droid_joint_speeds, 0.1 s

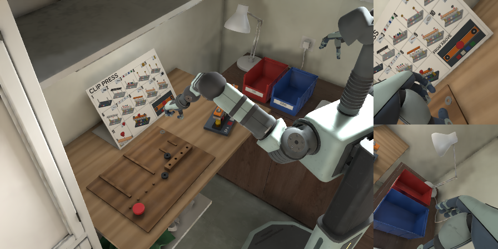R joints 171 67 44 117 79 -12 -45, 428 -349 318, 0 0 -100, 100 0 0, 81, tips 13 -10 103, 18 89 104, 3 90 105, -11 90 102. L joints 125 30 24 90 43 7 -2, 596 348 102, 0 0 -100, -83 -55 0, 21, tips 14 -16 90, 14 -63 91, 5 -36 62, -8 -34 55. Torso joints 753. Base. Camera -394 822 1091, 64 -35 -69, -48 -88 0

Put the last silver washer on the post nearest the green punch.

[0.01, 0.01, 0.00, 0.00, 0.01, 0.00, -0.01, 0.00, 0.000, 0.000, 0.000, 0.000, 0.000, 0.000, 0.000, 0.000, 0.000, 0.000, 0.000, 0.000, -0.36, 0.11, -0.13, -0.49, -0.41, -0.07, -0.31, 0.75, 0.000, 0.000, 0.000, 0.000, 0.000, 0.000, 0.000, 0.000, 0.000, 0.000, 0.000, 0.000, 0.000, 0.000, 0.000, 0.00]
